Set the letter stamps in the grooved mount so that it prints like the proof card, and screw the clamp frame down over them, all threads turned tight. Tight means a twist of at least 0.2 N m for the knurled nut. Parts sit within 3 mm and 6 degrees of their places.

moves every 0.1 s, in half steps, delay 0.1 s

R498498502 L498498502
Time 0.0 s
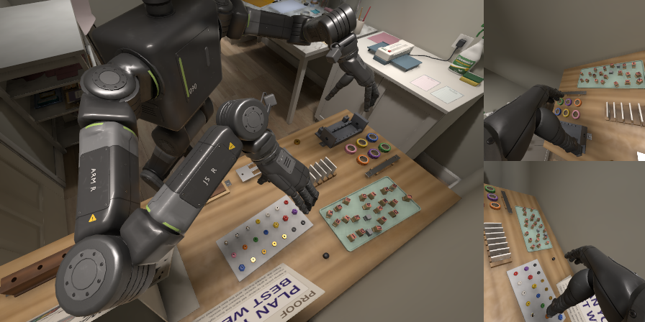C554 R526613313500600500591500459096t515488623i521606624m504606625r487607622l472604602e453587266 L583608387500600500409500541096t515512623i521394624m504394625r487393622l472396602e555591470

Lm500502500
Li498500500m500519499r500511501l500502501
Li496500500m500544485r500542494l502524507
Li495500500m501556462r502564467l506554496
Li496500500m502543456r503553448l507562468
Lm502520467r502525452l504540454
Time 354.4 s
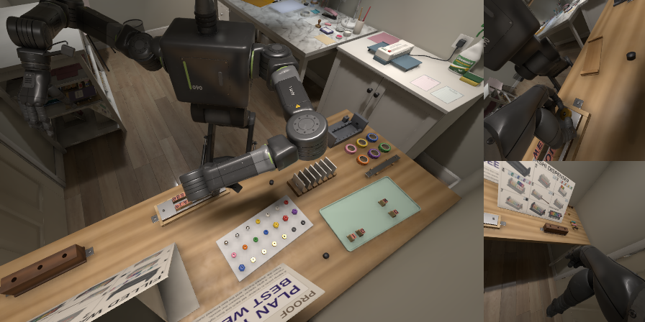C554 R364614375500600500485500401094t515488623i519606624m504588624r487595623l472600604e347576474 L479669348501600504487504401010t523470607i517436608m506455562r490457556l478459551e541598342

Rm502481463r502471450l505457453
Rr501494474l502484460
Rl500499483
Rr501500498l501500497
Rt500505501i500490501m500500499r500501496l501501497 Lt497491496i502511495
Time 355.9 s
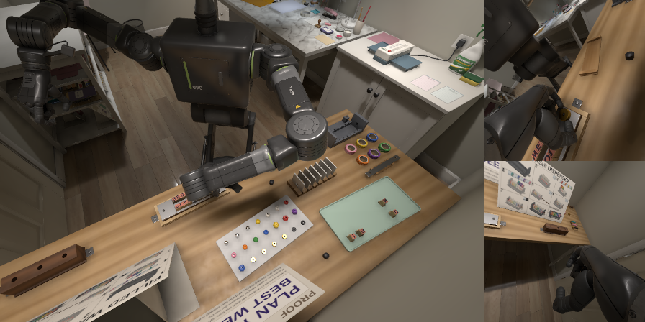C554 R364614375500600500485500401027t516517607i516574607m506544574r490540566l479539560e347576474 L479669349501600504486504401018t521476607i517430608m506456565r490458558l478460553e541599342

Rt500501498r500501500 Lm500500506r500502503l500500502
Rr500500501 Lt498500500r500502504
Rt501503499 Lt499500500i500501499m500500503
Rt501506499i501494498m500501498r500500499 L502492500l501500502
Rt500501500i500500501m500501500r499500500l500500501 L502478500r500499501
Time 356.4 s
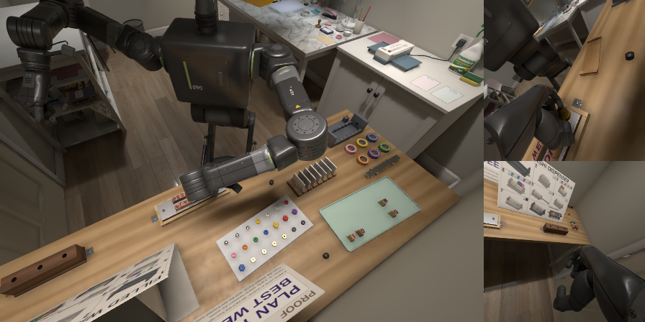C554 R364614375500600500485500401023t516520606i517572607m506543574r490540566l478539559e347576474 L479669349501600504486504401018t517476607i517430608m506456574r490461565l478460557e541599342

Rt500502499i500497499m500500499r500500499l501500500 L502456500r500499501
Rt500499500i499503501m500500501r500500501 L504432499r500499501l500500501
Ri500502500 L510406500500492500500e523450506
Rt500499501 L518380501500482500500l500501501e541436513
L534368498500464500500e565432523
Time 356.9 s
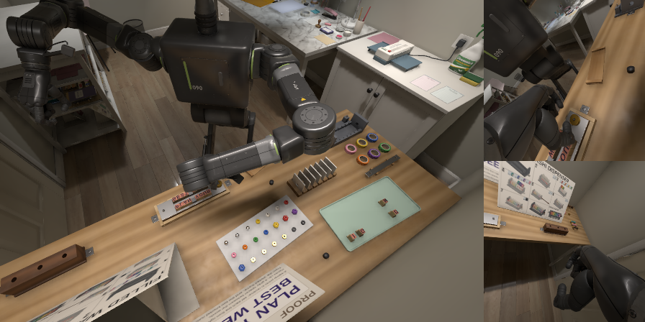C554 R363614375500600500485500401021t517522606i517572607m506544574r490540566l479539559e347576474 L480654348501600504489504401017t517475607i517431607m506456574r490460566l479460559e544593343

L550366497500446500500e594436536
L568378496500428500500e617444554
L582390495500414500500e635454573
L588408494500406500500e640470589
L591426496500404500500e631486598
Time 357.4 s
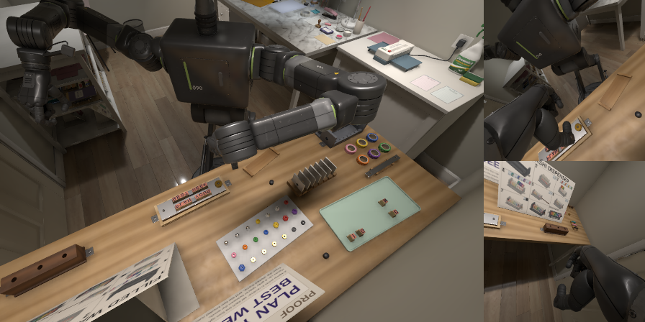C554 R364614375500600500485500401021t516522606i517572607m506544574r490540567l479539559e347576474 L494625347499600502541503409017t517476607i517431607m506456574r490460566l479461559e567578353

L591444496500402500500e623502608
L590458494500400500500e615512618
L590474494500400500500
L590484494500402498500
L590492494502402498500
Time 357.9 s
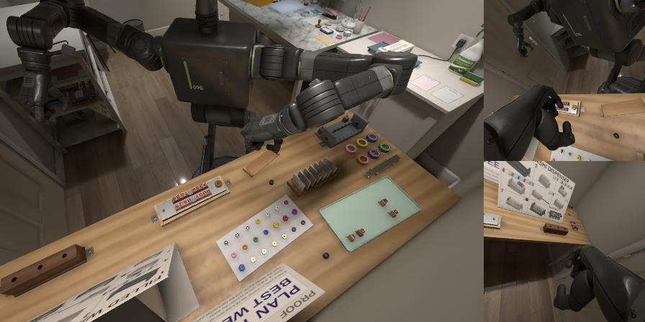C554 R364614375500600500485500401021t516522606i517572607m506544574r490540567l479539559e347576474 L513615346497600501592503460017t517476607i517431607m506456574r490460566l479461559e595579379

L588496492502402498500
L588498492500400500500
L588500492500402498500
L588500492502402498500
L588500492502400498500
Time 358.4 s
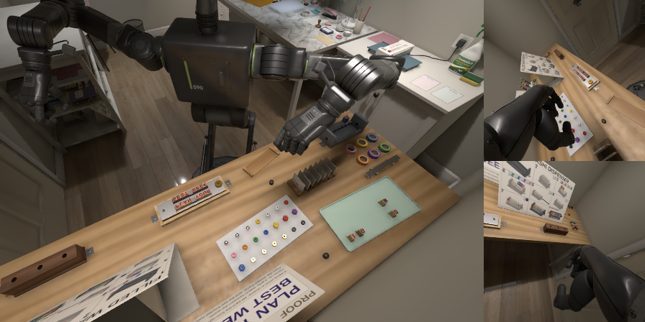C554 R364613375500600500485500401021t516522606i517572607m506544574r490540567l479539559e347576474 L535614345498600499592502539017t517476607i517431607m506456574r490460566l479461559e608594404

L588498490502402500500e506550556
L586498491502404500500e503542540
L578498492502414498500
L564500493502428498500
L542500495502450498500
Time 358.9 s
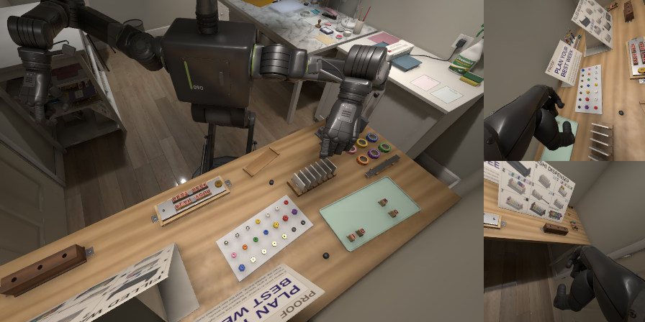C554 R364613375500600500485500401021t516522606i517572607m506544574r490540567l479539559e347576474 L557614344499600499531501595017t517476607i517431607m506456574r490460566l479461559e610605417

L520500496
hold
hold
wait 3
R499498496 L495498497
L495500495
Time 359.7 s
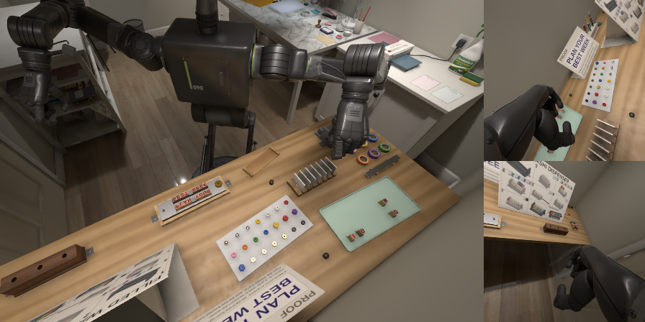C554 R364613375500600500485500401021t516522606i517572607m506544574r490540567l479539559e347576474 L561614344500600500516501599017t517476607i517431607m506456574r490460566l479461559e610605418

L495500495
hold
hold
R500500498
B500499501
B502495508
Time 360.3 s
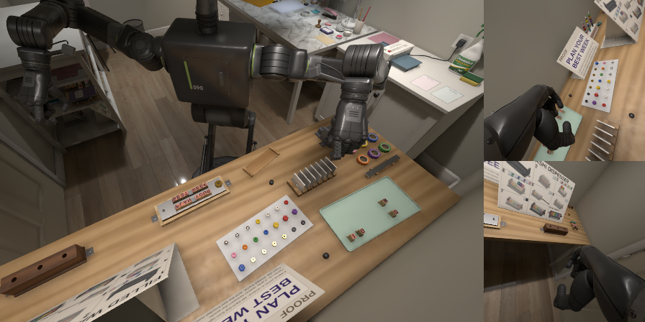C554 R364613375500600500485500401021t516522606i517572607m506544574r490540567l479539559e346576473 L561614343500600500516500599017t517476607i517431607m506456574r490460566l479461559e610605418

B506488519
B511480533
B515472544
B518465555
B521459564
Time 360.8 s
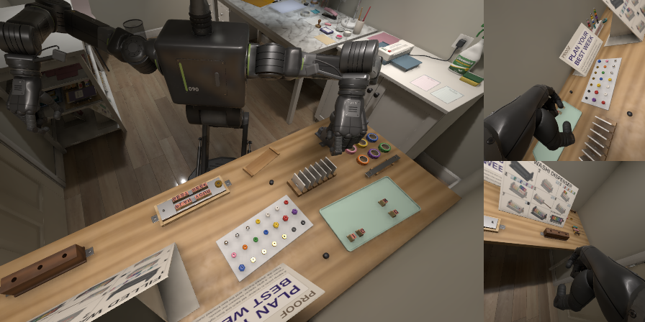C554 R362613363500600500493500400021t516522606i517572607m506544574r490540567l479539559e336577460 L561614348500600499507501600017t517476607i517431607m506456574r490460566l479461559e604604426

B524455572
B527452577
B528450581
B529449583
B528450582
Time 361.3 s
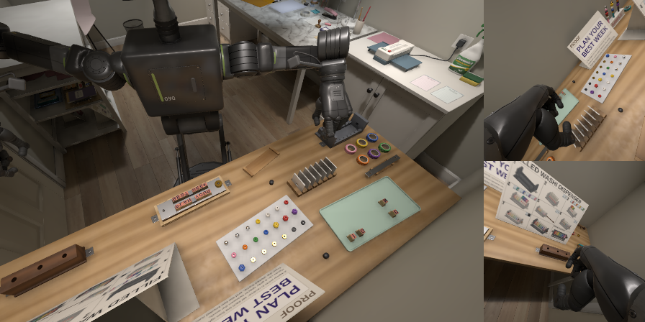C554 R360613327500600500518500402021t516522606i517572607m506544574r490540567l479539559e311577413 L556614363500600499482501598017t517476607i517431607m506456574r490460566l479461559e578604449

B528451580
B525454574
L504500501 B523458568
B520463560
B516470549
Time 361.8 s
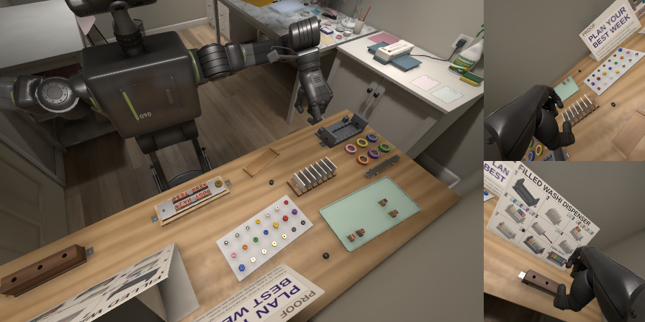C554 R369614288500600500544500410021t516522606i517572607m506544574r490540567l479539559e298576359 L548614376500600500456500590017t517476607i517431607m506456574r490460566l479461559e546605466

B512476538
B508484525
B504491513
hold
hold
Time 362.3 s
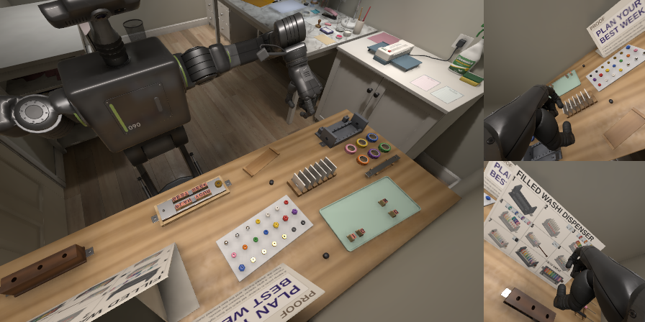C554 R377614272500600500555500416021t516522606i517572607m506544574r490540567l479539559e298576334 L543614381500600500445500584017t517476607i517431607m506456574r490460566l479461559e530605470

hold
hold
hold
hold
hold
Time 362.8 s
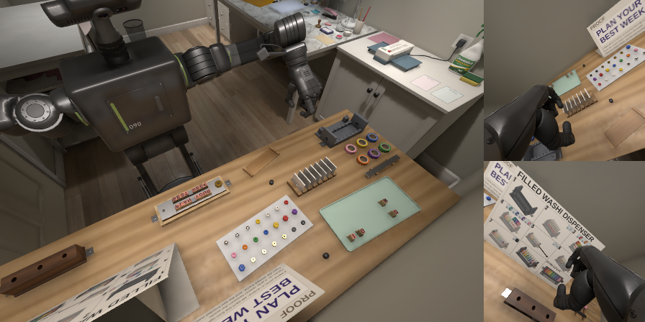C554 R377613273500600500555500416021t516522606i517572607m506544574r490540567l479539559e298576334 L544614382500600499445501584017t517476607i517431607m506456574r490460566l479461559e530605470

hold
R496500487
R490500469500502500500
R480500445500504500500
R472500422500506500500
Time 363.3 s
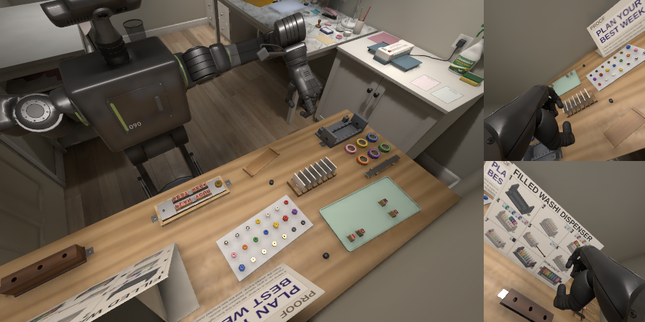C554 R376613269500600500554500416021t516522606i517572607m506544574r490540567l479539559e298577333 L544614382500600499445501584017t517476607i517431607m506456574r490460566l479461559e530605470

R459500398500508500500
R454500378500510500500
R448498369500510500500
R447500365498510500500
R447506365498512502500
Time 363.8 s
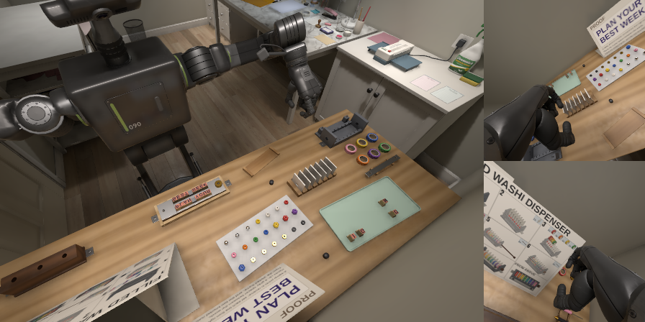C554 R365613244501600501549501413021t516522606i517572607m506544574r490540567l479539559e301583321 L543614382500600500445500584017t517476607i517431607m506456574r490460566l479461559e530605470

R448516367498512502500
R451538375500510502500
R454558380498510500500
R461580393498508502500
R465594405496508503500
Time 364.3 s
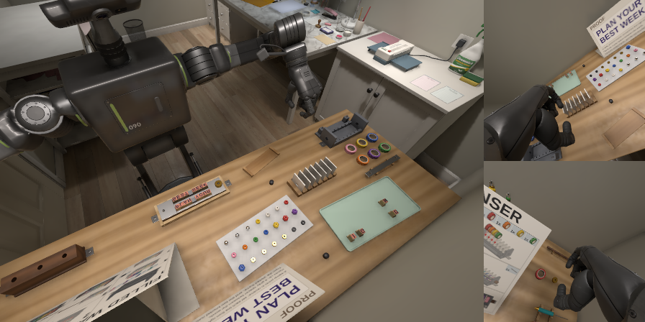C554 R354620216501600501542501409021t516522606i517572607m506544574r490540567l479539559e315605301 L543614381500600500445500584017t517476607i517431607m506456574r490460566l479461559e530605470

R471608420496506503500
R474618432498506502500e535534481
R481626449498506502500
R485628460
R491616475
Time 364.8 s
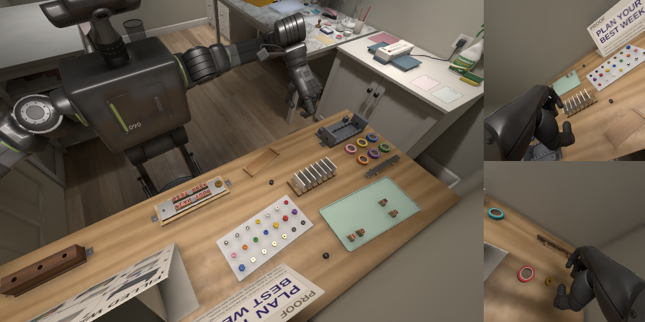C554 R347649197500600501537501407021t516521606i517572607m506544574r490540567l479539559e325614294 L543614381500600500445500584017t517476607i517431607m506456574r490460566l479461559e530605470

R495596485
R499566494
R500542498
R500518500
hold
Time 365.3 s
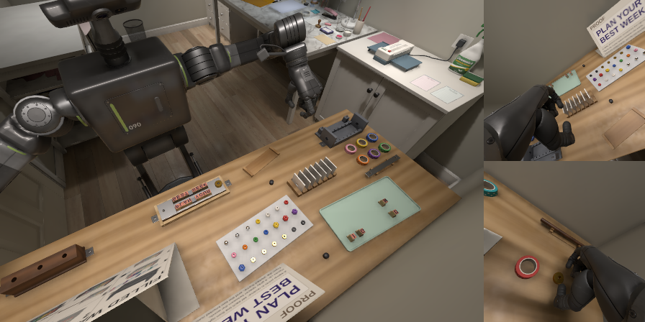C554 R345667194500600501536501407021t516521606i517572607m506544574r490540567l479539559e329621293 L543614381500600500445500584017t517476607i517431607m506456574r490460566l479461559e530605470

hold
R502498500
hold
R500508498
R499522496
R499532494500502498500
R501530496
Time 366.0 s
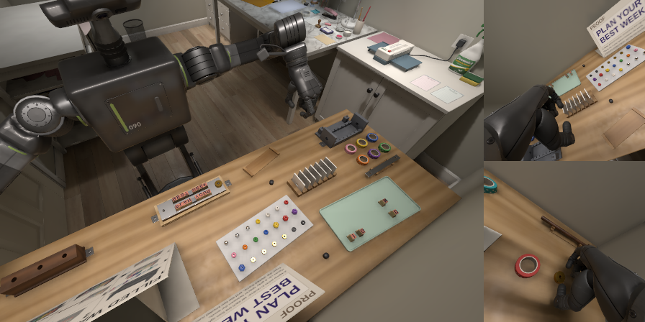C554 R345670194500600500536500407021t516521606i517572607m506544574r490540567l479539559e330622293 L543614381500600500445500584017t517476607i517431607m506456574r490460566l479461559e530605470

R500522498
R500516500
hold
R502504502
hold
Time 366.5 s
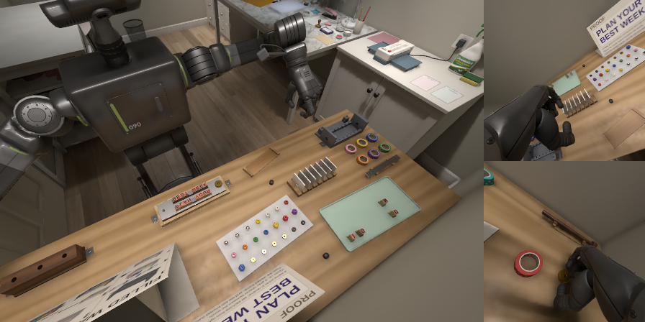C554 R345675193501600500535499406021t516522606i517572607m506544574r490540567l479539559e332624292 L544614381500600500445500584017t517476607i517431607m506456574r490460566l479461559e530605470

hold
Rt501505500i500496501
hold
Ri500496501
Ri500495500
hold
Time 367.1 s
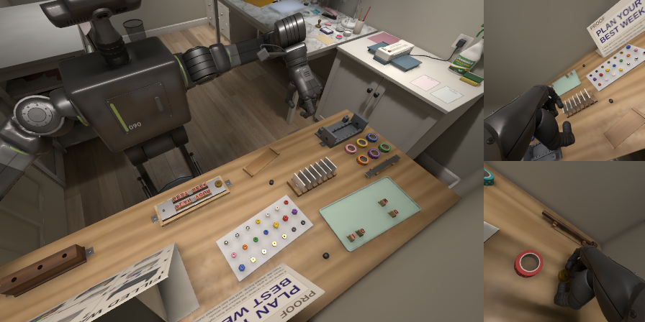C554 R345675193501600500535499406015t517526606i517569607m506544574r490540567l479539559e332624292 L544614381500600500445500584017t517476607i517431607m506456574r490460566l479461559e530605470

Rt500502500i500495500
Ri500496501
Rt501503500i500500501
Rt500500499i500499500r500500499
Rt500502499i500497499m500500497r500500497l500500498
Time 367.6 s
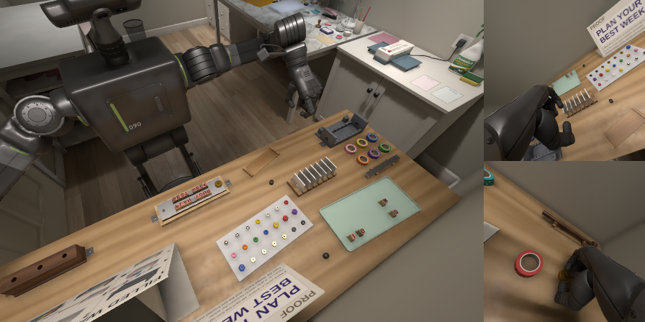C554 R345675193501600500535499406011t517527606i518565607m506544574r490540567l479539559e332624292 L544614382500600500445500584017t517476607i517431607m506456574r490460566l479461559e530605470

R500500500
R500494500t500503499m500500497r500500497l500500497
R500484502t500503499i500496499m500500497r500500497
R500472502i501495499m500500497r500500497l501500498
R501454504500498500500m500500497r500500497l501501498
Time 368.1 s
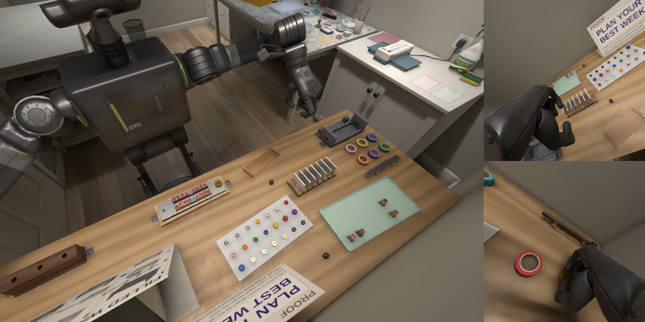C554 R345674194500600500536500407010t517529606i518564608m506544570r490540562l479539556e332624292 L543614381500600500445500584017t517476607i517431607m506456574r490460566l479461559e530605470

R500432510500494500500m500500497r500500497l500501498
R500414533500482500500
R497406565500466500500m500500497r500501498l500501498
R497414594500452500500e409442561
R497432610500442500500e408422565
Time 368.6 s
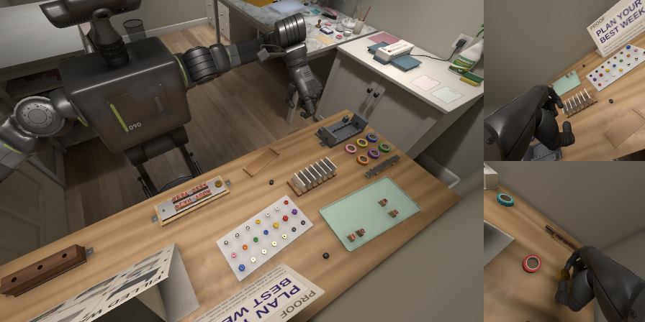C554 R345659199500600500545500411010t517529606i518564608m506544566r490540559l479540554e323618296 L544614381500600500445500584017t517476607i517431607m506456574r490460566l479461559e530605470

R504452613500438500500m500501499r499501499e418388565
R512468614502436500500e441356557
R514478611502436500500e463356553
R517488619502430498500e478388547
R523494628502424498500e483426544
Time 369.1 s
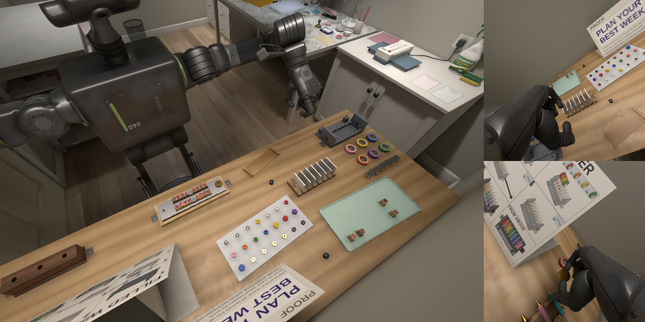C554 R346648228499600499585500448010t517529606i518564608m506545564r490542558l479541552e306591311 L543614382500600500445500584017t517476607i517431607m506456574r490460566l479461559e530604470

R530498635504416497500
R539498637504412499500
R548498634502410500500
R556498632502408500500
R565500626502408500500
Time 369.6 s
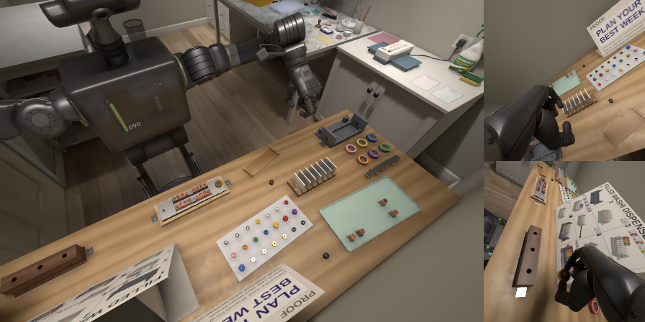C554 R354647260500600499599501514010t517529606i518564608m506545564r490542558l479541552e303578320 L543614382500600500445500584017t517476607i517431607m506456574r490460566l479461559e530605470

R573500623502406500500
R582500615502406500500
R589500610504406499500
R596500605504408499500
R598500596502412500500
